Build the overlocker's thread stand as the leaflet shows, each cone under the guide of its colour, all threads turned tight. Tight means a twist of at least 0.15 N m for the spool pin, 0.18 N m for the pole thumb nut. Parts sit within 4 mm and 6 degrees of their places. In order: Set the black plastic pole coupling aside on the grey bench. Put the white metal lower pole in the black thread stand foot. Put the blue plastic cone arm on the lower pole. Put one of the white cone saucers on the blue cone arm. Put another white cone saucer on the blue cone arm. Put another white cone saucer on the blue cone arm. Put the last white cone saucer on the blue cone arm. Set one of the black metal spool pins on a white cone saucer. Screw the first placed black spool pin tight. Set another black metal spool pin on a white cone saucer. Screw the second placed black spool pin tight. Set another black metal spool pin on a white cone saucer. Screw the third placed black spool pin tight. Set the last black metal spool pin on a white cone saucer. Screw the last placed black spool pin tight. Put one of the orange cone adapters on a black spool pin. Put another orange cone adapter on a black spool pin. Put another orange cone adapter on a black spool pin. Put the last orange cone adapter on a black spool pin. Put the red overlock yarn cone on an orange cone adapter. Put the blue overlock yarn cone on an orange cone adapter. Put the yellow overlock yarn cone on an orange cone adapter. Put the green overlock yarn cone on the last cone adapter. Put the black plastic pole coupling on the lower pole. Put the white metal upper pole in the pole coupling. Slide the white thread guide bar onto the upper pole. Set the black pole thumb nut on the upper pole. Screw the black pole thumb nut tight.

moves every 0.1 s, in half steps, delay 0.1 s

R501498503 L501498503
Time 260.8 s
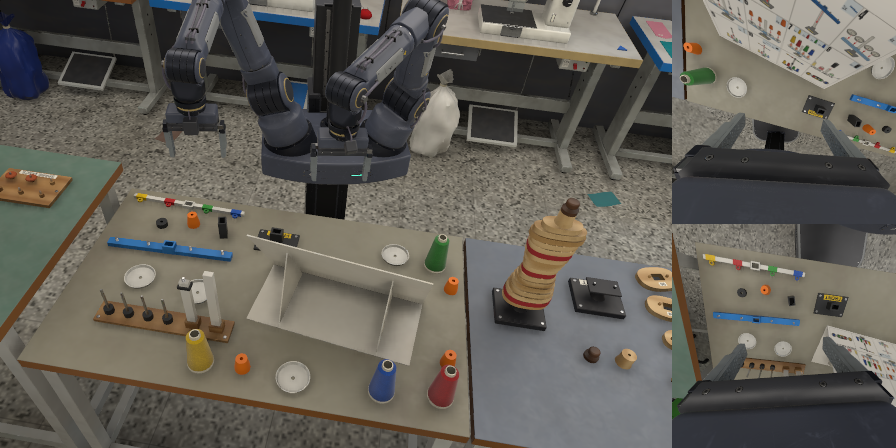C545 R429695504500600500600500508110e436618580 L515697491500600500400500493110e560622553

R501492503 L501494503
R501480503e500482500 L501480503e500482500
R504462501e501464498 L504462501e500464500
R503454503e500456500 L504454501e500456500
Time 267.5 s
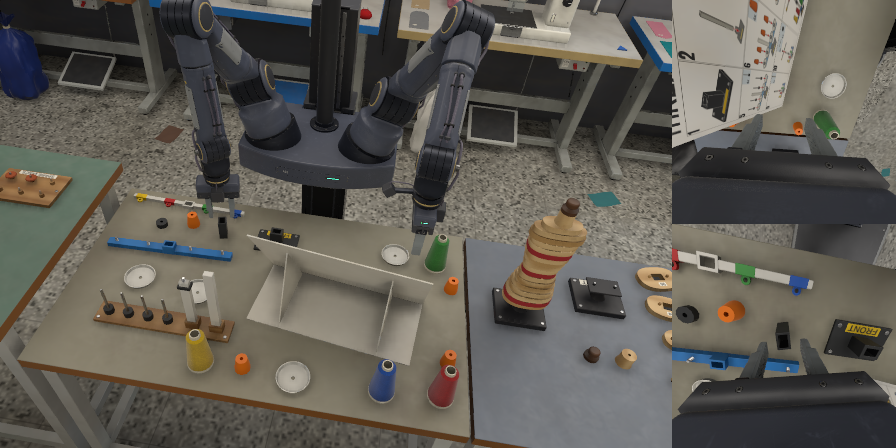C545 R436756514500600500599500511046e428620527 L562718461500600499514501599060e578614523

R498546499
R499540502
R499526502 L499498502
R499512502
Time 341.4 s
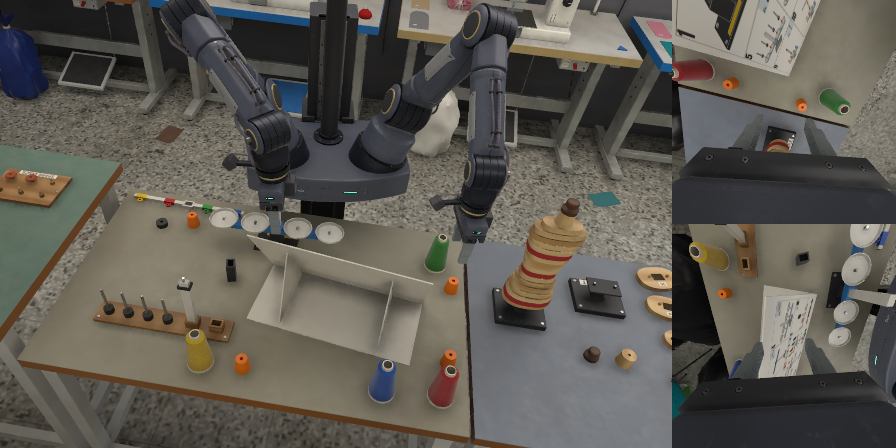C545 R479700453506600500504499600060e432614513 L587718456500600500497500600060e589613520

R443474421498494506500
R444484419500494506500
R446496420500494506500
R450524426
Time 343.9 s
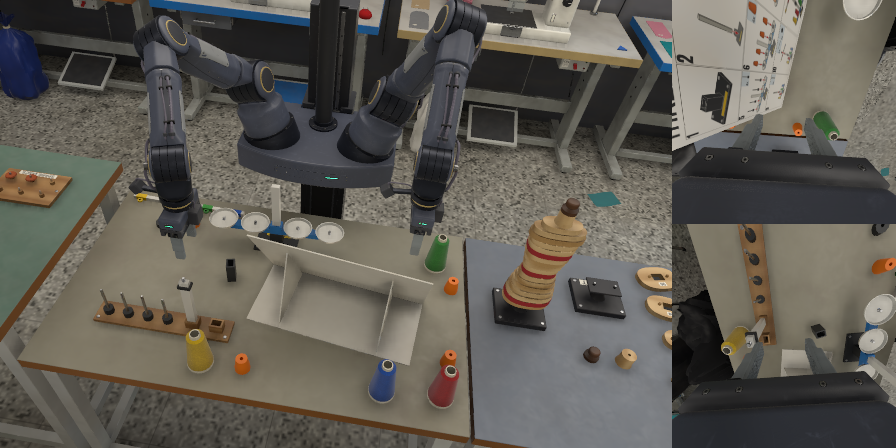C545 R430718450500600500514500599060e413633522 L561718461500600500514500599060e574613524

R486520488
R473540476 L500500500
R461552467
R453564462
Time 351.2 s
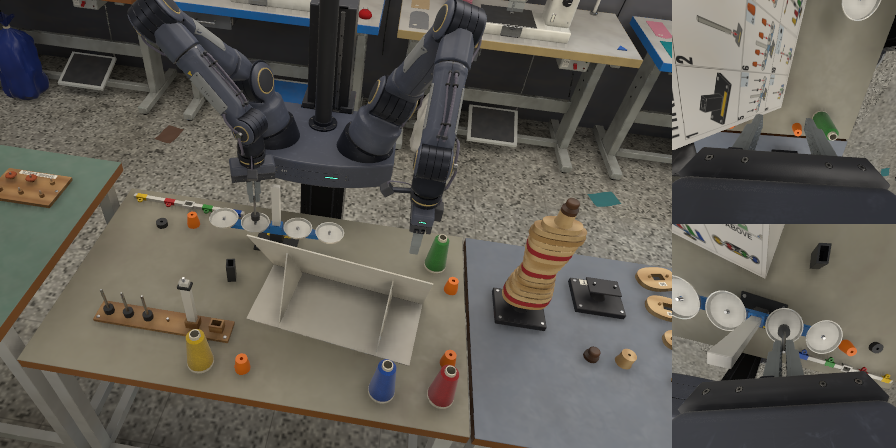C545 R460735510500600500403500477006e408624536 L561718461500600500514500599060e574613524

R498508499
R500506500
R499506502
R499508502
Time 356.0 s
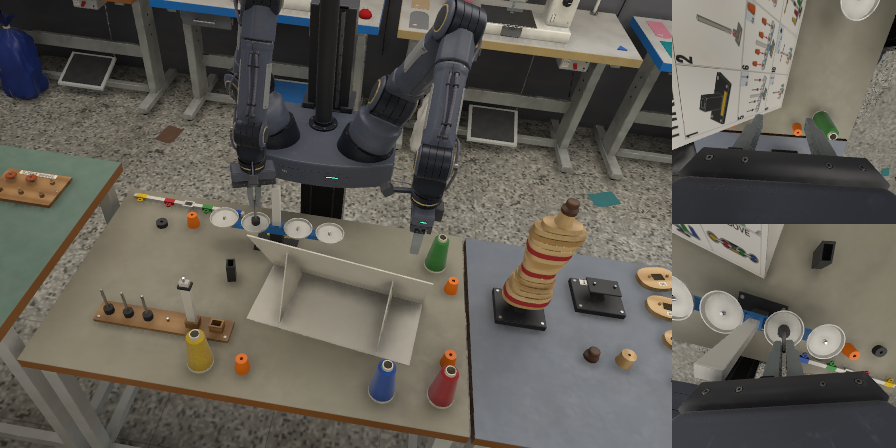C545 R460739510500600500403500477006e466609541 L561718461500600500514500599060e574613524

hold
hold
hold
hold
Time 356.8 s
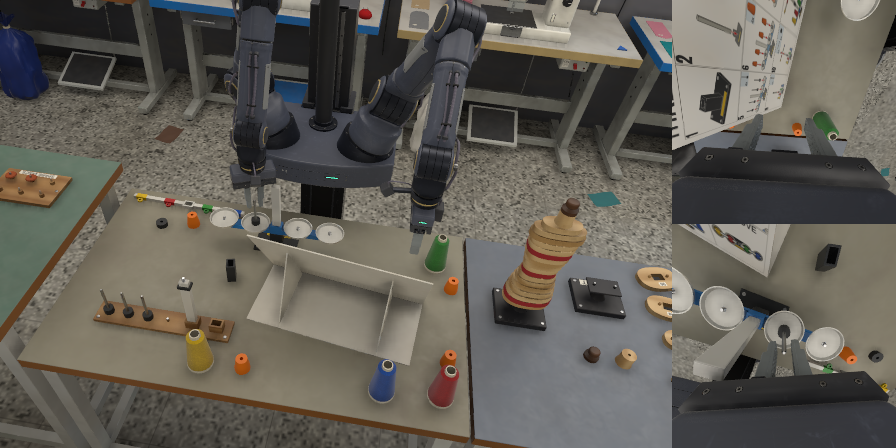C545 R460740510500600500406500465020e465609541 L561718461500600500514500599060e574613524

R499498502500400500500
R499498502498392499500
R499500502498390499500
R499500502500390500500
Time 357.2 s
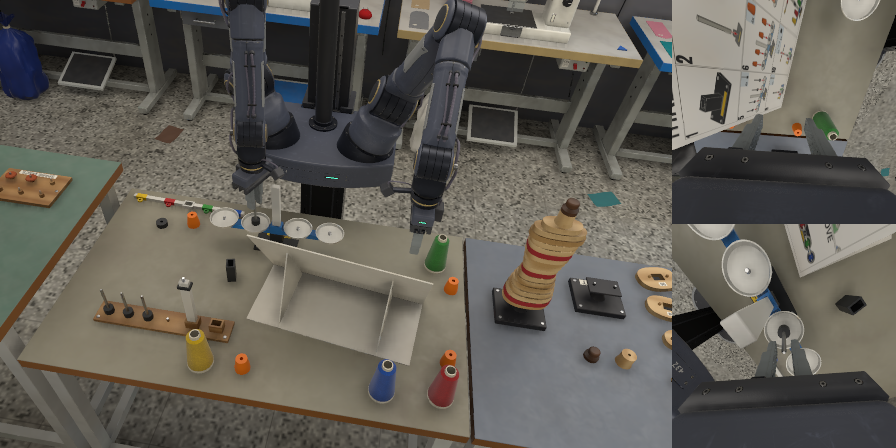C545 R460739510500600499455500411020e458608540 L561718461500600500514500599060e574613524

R499498502502390501500
R499498502500392500500
R499498502500390500500
R499500504500392500500
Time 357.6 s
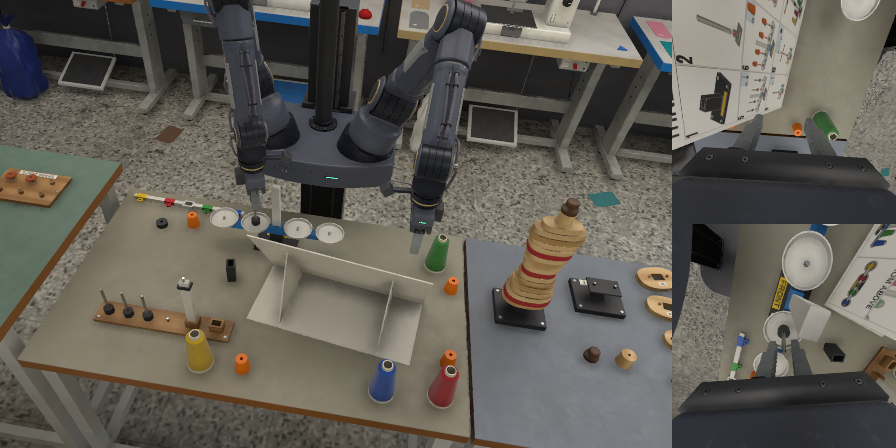C545 R460739510500600500537500407020e449609539 L561718461500600500514500599060e574613524

R499500502500392500500
R499498502500390500500
R499498502500390500500
R499500502500392500500
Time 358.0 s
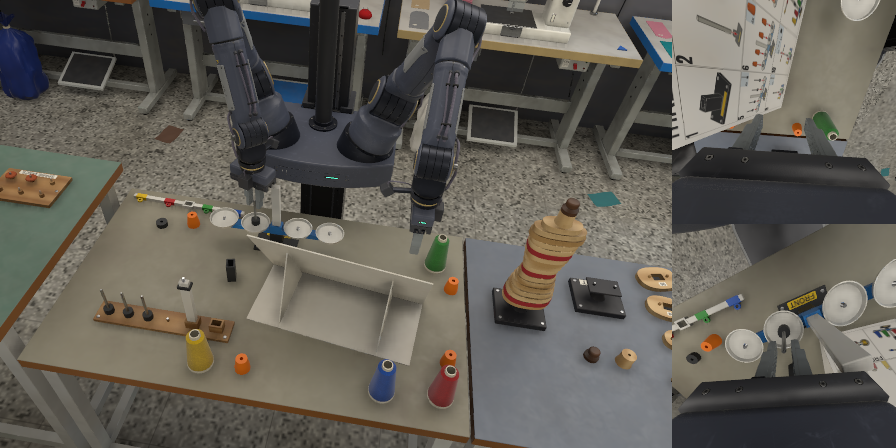C545 R460739510500600500594500465020e441610538 L561718461500600500514500599060e574613524

R499500502500392500500
R499498502500390500500
R501498503500390500500
R501500503500390500500
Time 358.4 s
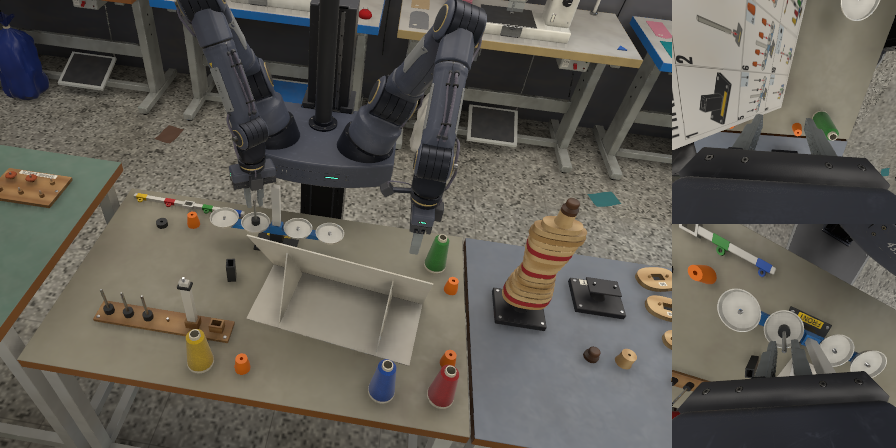C545 R460739510500600500589500546020e433612537 L561718461500600500514500599060e574613524

R499500502500392500500
R499498502500390500500
R499498502500390500500e464518494
R499500502500392500500
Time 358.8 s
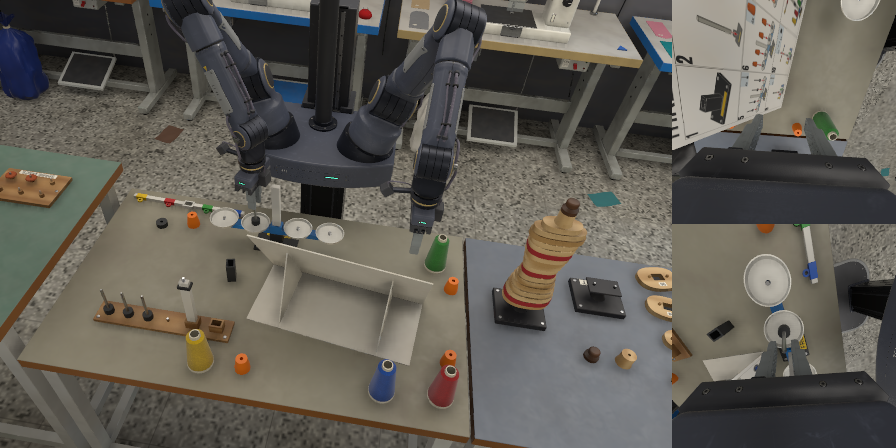C545 R460739510500600500525500597020e426615536 L561718461500600500514500599060e574613524

R499500502500392500500
R501498503498392499500
R501498503498390499500
R499500502500390500500
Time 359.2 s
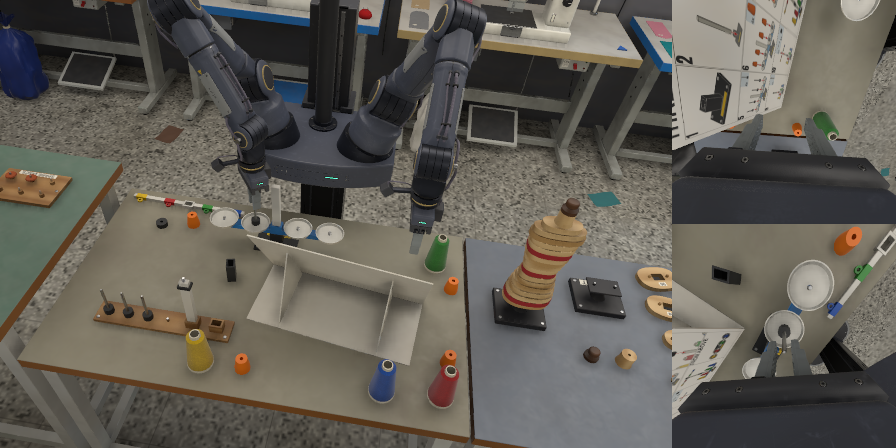C545 R460739510500600500446501584020e420618535 L561718461500600500514500599060e574613524

R499500502500388500500
R499498502500392500500
R499498502500394500500
R499500502500412500500
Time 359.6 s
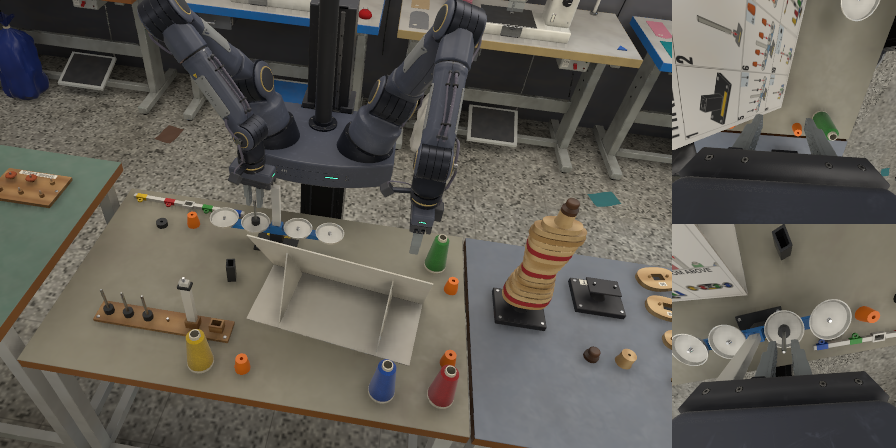C545 R460739510500600500402500518020e414622534 L561718461500600500514500599060e574613524

R499500502498434499500
R499498502498466499500
R501498503500490500500
hold
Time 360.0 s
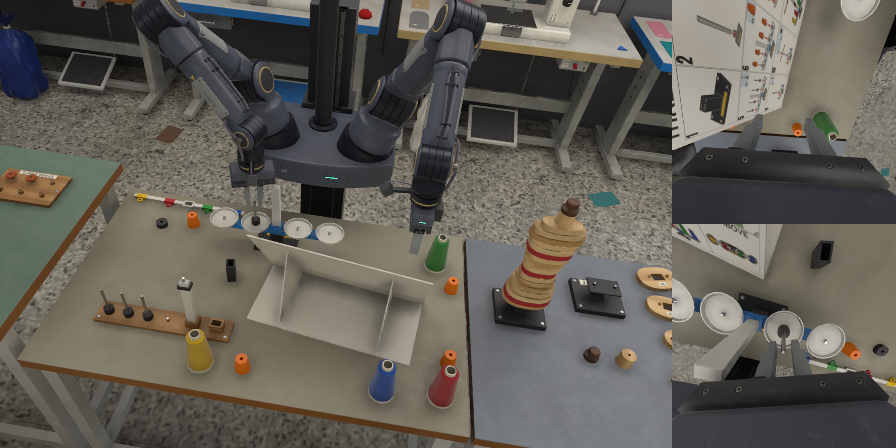C545 R460739510500600500403500477020e411624534 L561718461500600500514500599060e574613524

hold
R499500502500500500480
hold
hold
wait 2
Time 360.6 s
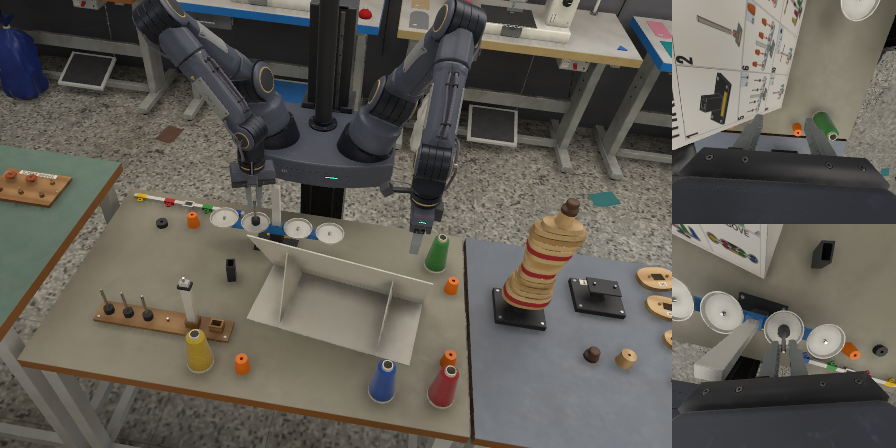C545 R460739510500600500403500477007e411624533 L561718461500600500514500599060e574613524

hold
R501498503500504500500
R501498503500526500500
R499498502500550500500
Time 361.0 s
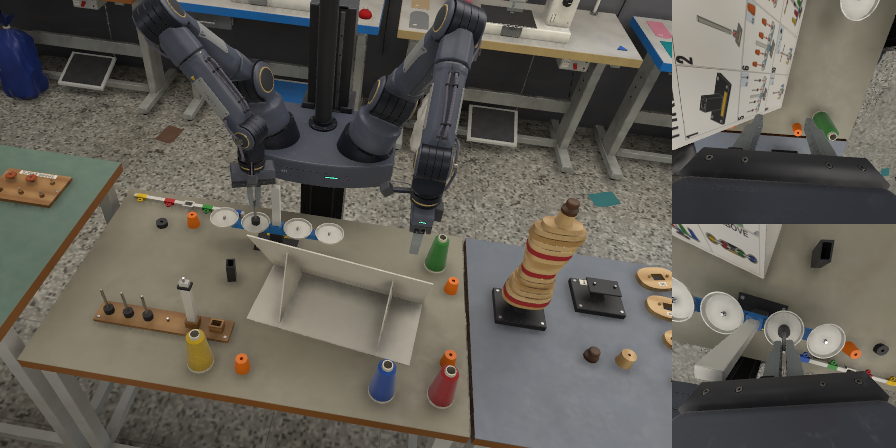C545 R460739510500600500402500480006e411624533 L561718461500600500514500599060e574613524

R500498500500578500500
R500498500500600500500
R499500502500608500500
R499500502499610502500e520486504
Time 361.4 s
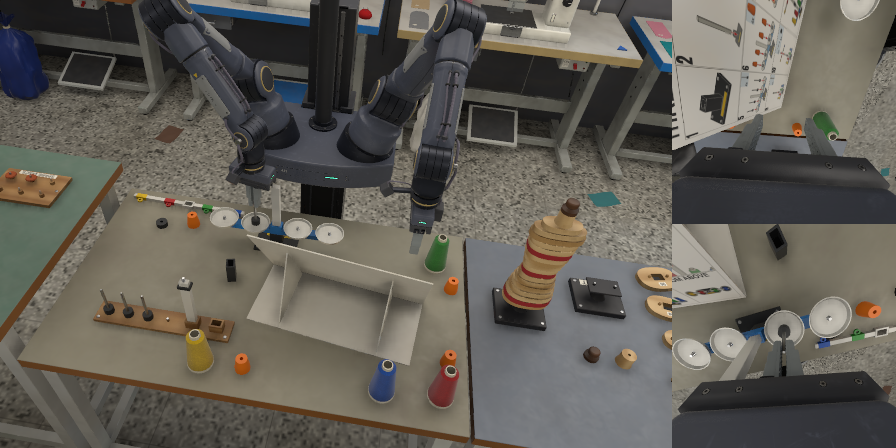C545 R460739510500600500409500542006e415621534 L561718461500600500514500599060e574613524

R499498502499608502500
R499498502500608500500
R501500503500610500500
R501500503500608500500
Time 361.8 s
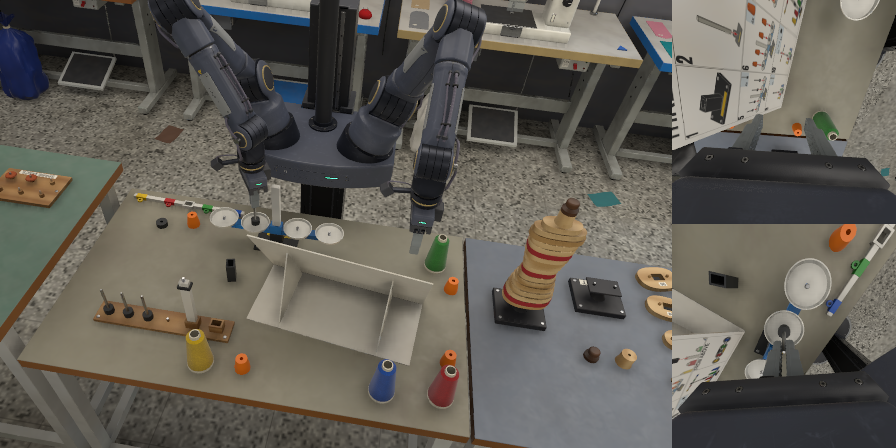C545 R460739510500600500470500596006e420618535 L561718461500600500514500599060e574613524

R499500502500608500500
R500500500500612500500
R500498500500612500500
R499498502500612500500
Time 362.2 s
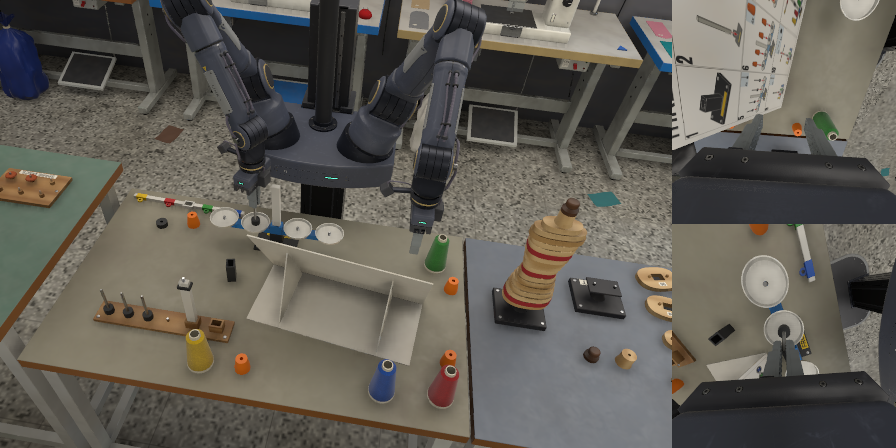C545 R460739510500600500550500586006e426615536 L561718461500600500514500599060e574613524

R499500502500610500500
R501500503500608500500
R501500503500612500500
R499500502500608500500
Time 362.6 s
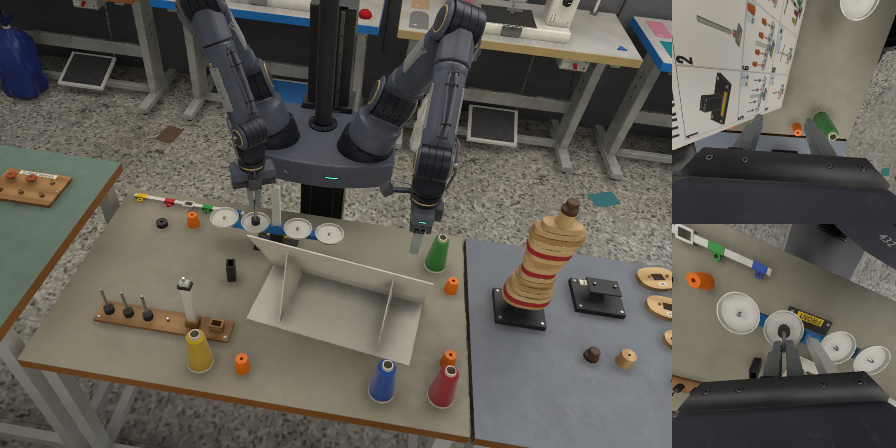C545 R460739510500600500598500520006e433612537 L561718461500600500514500599060e574613524

R499500502500610500500
R499500502500608500500
R499500502500608500500
R499500502500612500500
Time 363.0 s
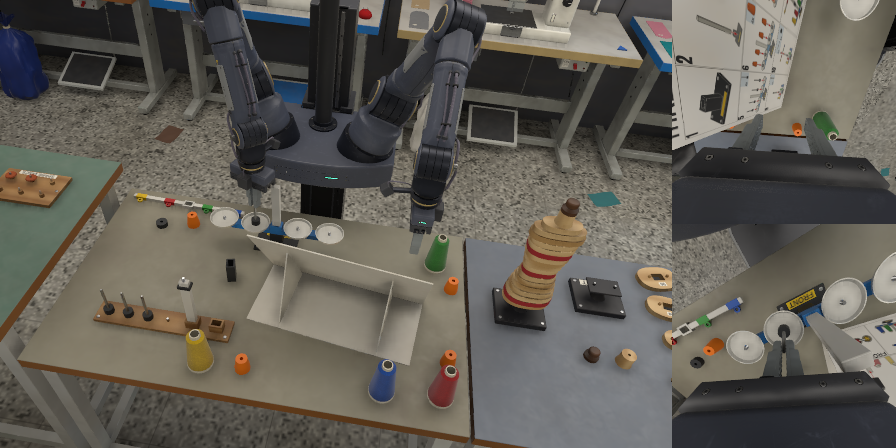C545 R460739510500600500581500441006e441610538 L561718461500600500514500599060e574613524

R499498502500608500500
R499498502500608500500e534496501
R499500502500608500500
R499500502500608500500
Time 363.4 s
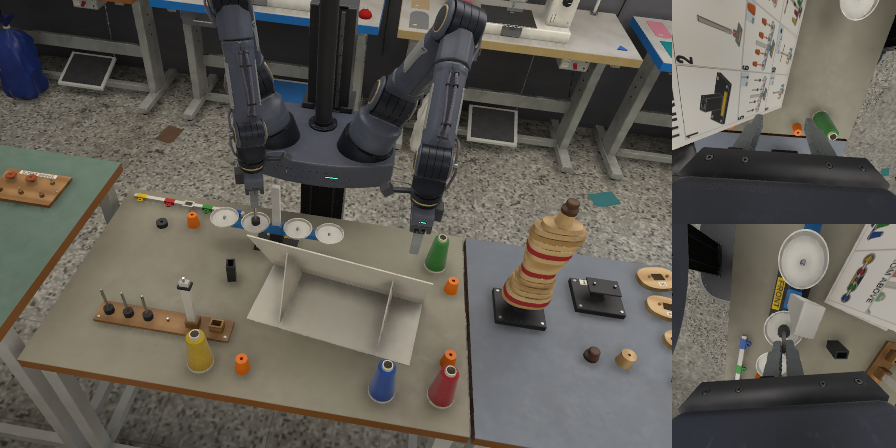C545 R460739510500600500510500400006e449609539 L561718461500600500514500599060e574613524

R501500503500608500500
R502500501499610502500
R499500502499608502500e539502505
R499500502500606500500
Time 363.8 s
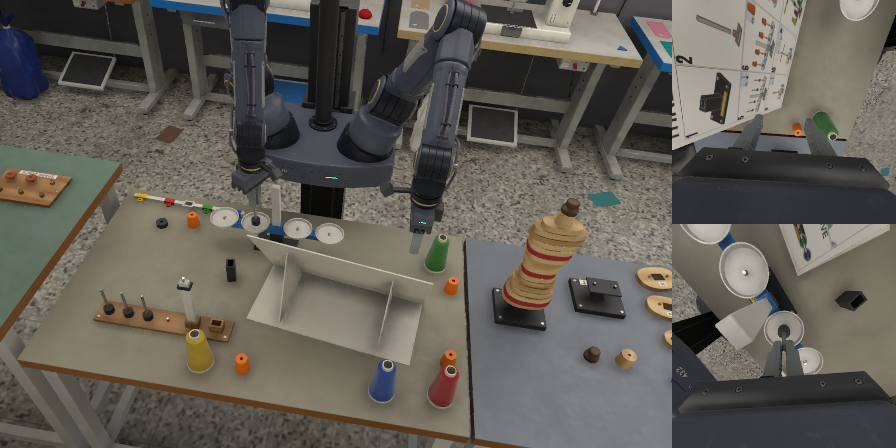C545 R460739510500600500434500425006e459608540 L561718461500600500514500599060e574613524

R499500502500590500500
R499500502500564500500
R499500502500534500500
R499500502500510500513e514502502
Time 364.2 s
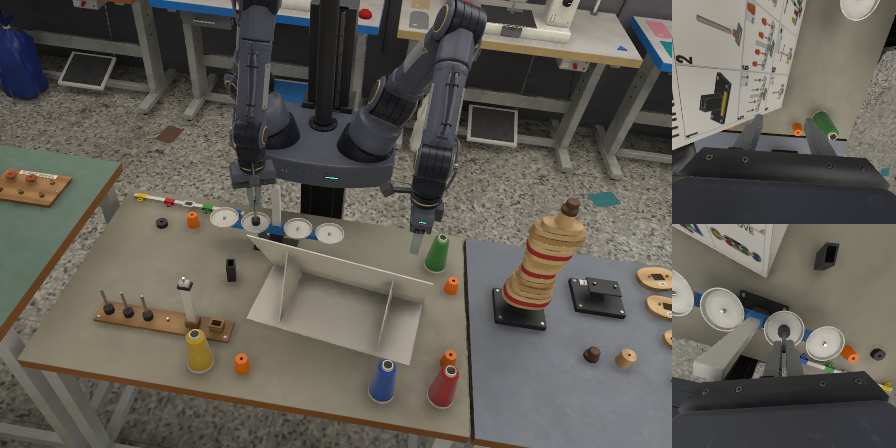C545 R460739510500600500403500476006e465609541 L561718461500600500514500599060e574613524

Re511502500
hold
hold
hold
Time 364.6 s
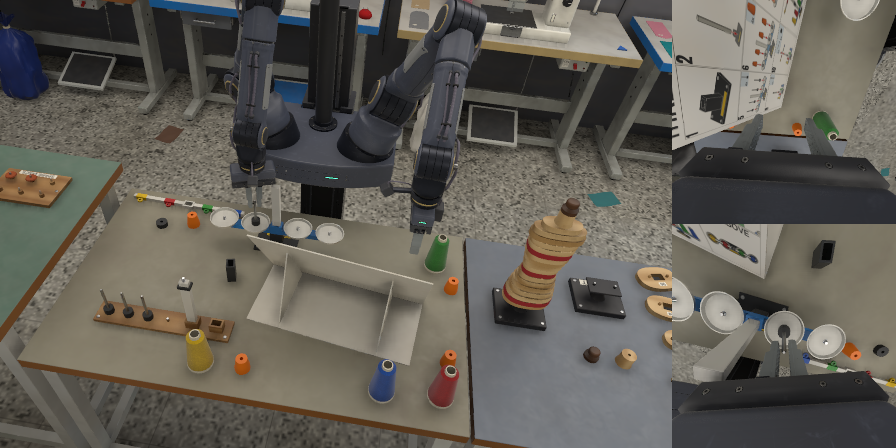C545 R460740510500600500403500477019e467609541 L561718461500600500514500599060e574613524

R499498502
R499498502500496500500
R499498502500476500500
R499500502500450500500
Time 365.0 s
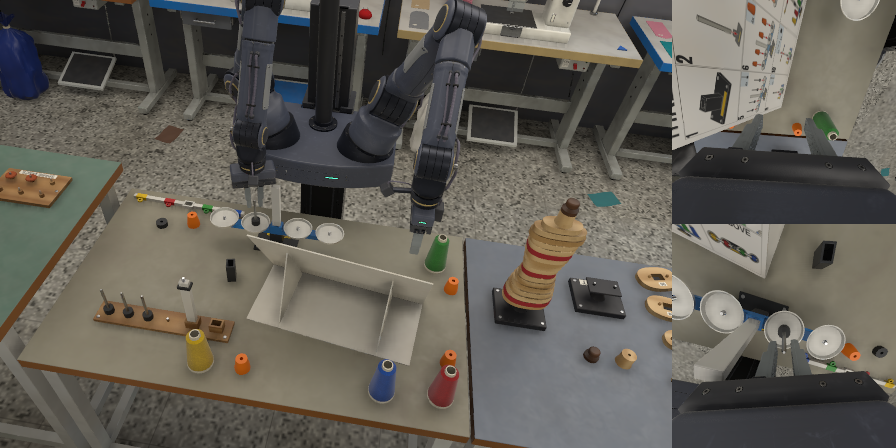C545 R460739510500600500404500473019e467609541 L561718461500600500514500599060e574613524

R499500502498422499500
R499498502498402499500
R499498504500394500500
R499498502500390500500
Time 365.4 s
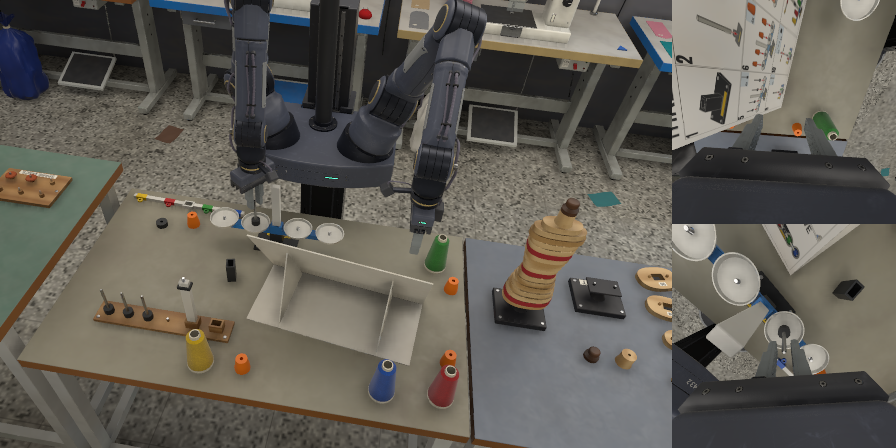C545 R460739510500600500438500422019e461609541 L561718461500600500514500599060e574613524

R499498502500390500500e454500492
R499500502500392500500
R499500502500392500500
R499498502500390500500
